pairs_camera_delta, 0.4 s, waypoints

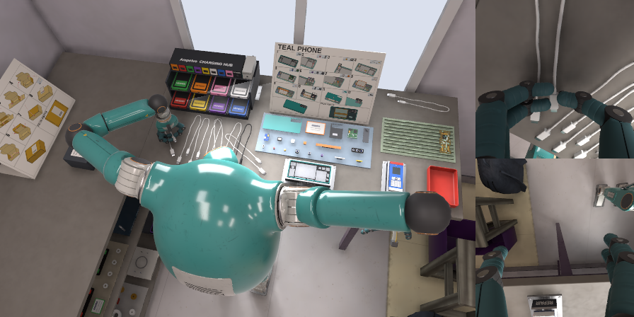R 512 256 1275, 8 47 88, -97 -15 17, 126, tips 0 -75 146, 12 74 147, -12 74 147. L -275 -90 1584, 10 49 87, 90 -41 13, 5, tips 0 11 129, 12 -9 130, -12 -12 131. Base. Camera 1348, -9 -47 -88

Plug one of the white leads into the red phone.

R: position x=+0 y=+0 z=+0 index index_x=+0 index_y=+0 index_z=+0 middle middle_x=+0 middle_y=+0 middle_z=+0 | L: position x=-6 y=-19 z=-3 rotation rx=-2.5 ry=-12.5 rz=-22.7 grip=-5 thumb thumb_x=+0 thumb_y=-12 thumb_z=-7 index index_x=+0 index_y=+8 index_z=-5 middle middle_x=+0 middle_y=+11 middle_z=-6
